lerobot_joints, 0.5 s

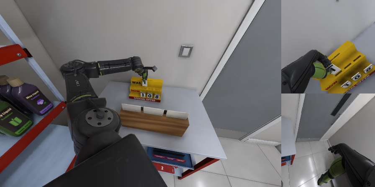R joints 145 51 -94 99 -77 98 -131, 405 -228 500, 0 0 -100, 100 0 0, 96, tips 15 -12 123, 21 106 124, 4 106 125, -13 107 122, -28 104 102. L joints 69 96 -71 106 54 -61 61, 431 573 178, 10 8 -99, -77 -62 -13, 0, tips 15 -40 125, 24 -55 125, 6 -54 126, -10 -42 56, -22 -42 51. Torso joints 452. Base. Head 57 41. Camera 67 72 578, 41 63 -66, 84 -55 0
{"right_j1.pos": 145.4, "right_j2.pos": 50.5, "right_j3.pos": -94.3, "right_j4.pos": 99.4, "right_j5.pos": -76.8, "right_j6.pos": 97.9, "right_j7.pos": -130.6, "right_grip.pos": 100, "right_thumb_x.pos": 14.9, "right_thumb_y.pos": -12.0, "right_thumb_z.pos": 123.1, "right_index_x.pos": 21.1, "right_index_y.pos": 105.6, "right_index_z.pos": 124.2, "right_middle_x.pos": 3.9, "right_middle_y.pos": 106.3, "right_middle_z.pos": 125.3, "right_ring_x.pos": -12.6, "right_ring_y.pos": 106.7, "right_ring_z.pos": 121.6, "right_little_x.pos": -28.2, "right_little_y.pos": 104.3, "right_little_z.pos": 102.2, "left_j1.pos": 68.8, "left_j2.pos": 96.0, "left_j3.pos": -71.0, "left_j4.pos": 106.2, "left_j5.pos": 53.9, "left_j6.pos": -60.8, "left_j7.pos": 60.6, "left_grip.pos": 0, "left_thumb_x.pos": 14.9, "left_thumb_y.pos": -40.0, "left_thumb_z.pos": 124.6, "left_index_x.pos": 23.9, "left_index_y.pos": -55.3, "left_index_z.pos": 125.0, "left_middle_x.pos": 6.0, "left_middle_y.pos": -54.5, "left_middle_z.pos": 125.6, "left_ring_x.pos": -10.0, "left_ring_y.pos": -42.2, "left_ring_z.pos": 56.0, "left_little_x.pos": -22.0, "left_little_y.pos": -41.6, "left_little_z.pos": 50.7, "t1.pos": 451.5, "forward.pos": 0.0, "left.pos": 0.0, "turn_left.pos": 0.0, "pan.pos": 56.8, "tilt.pos": 41.2}

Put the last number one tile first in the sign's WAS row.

{"right_j1.pos": 145.4, "right_j2.pos": 50.5, "right_j3.pos": -94.3, "right_j4.pos": 99.4, "right_j5.pos": -76.8, "right_j6.pos": 97.9, "right_j7.pos": -130.6, "right_grip.pos": 100, "right_thumb_x.pos": 14.9, "right_thumb_y.pos": -12.0, "right_thumb_z.pos": 123.1, "right_index_x.pos": 21.1, "right_index_y.pos": 105.6, "right_index_z.pos": 124.3, "right_middle_x.pos": 3.9, "right_middle_y.pos": 106.3, "right_middle_z.pos": 125.3, "right_ring_x.pos": -12.6, "right_ring_y.pos": 106.7, "right_ring_z.pos": 121.6, "right_little_x.pos": -28.2, "right_little_y.pos": 104.3, "right_little_z.pos": 102.2, "left_j1.pos": 68.5, "left_j2.pos": 93.5, "left_j3.pos": -70.5, "left_j4.pos": 104.9, "left_j5.pos": 50.6, "left_j6.pos": -66.7, "left_j7.pos": 67.3, "left_grip.pos": 0, "left_thumb_x.pos": 15.7, "left_thumb_y.pos": -50.1, "left_thumb_z.pos": 120.8, "left_index_x.pos": 22.4, "left_index_y.pos": -51.6, "left_index_z.pos": 124.3, "left_middle_x.pos": 5.7, "left_middle_y.pos": -49.3, "left_middle_z.pos": 123.4, "left_ring_x.pos": -10.4, "left_ring_y.pos": -41.7, "left_ring_z.pos": 56.6, "left_little_x.pos": -21.4, "left_little_y.pos": -41.8, "left_little_z.pos": 51.3, "t1.pos": 451.5, "forward.pos": 0.0, "left.pos": 0.1, "turn_left.pos": 0.0, "pan.pos": 56.7, "tilt.pos": 41.2}
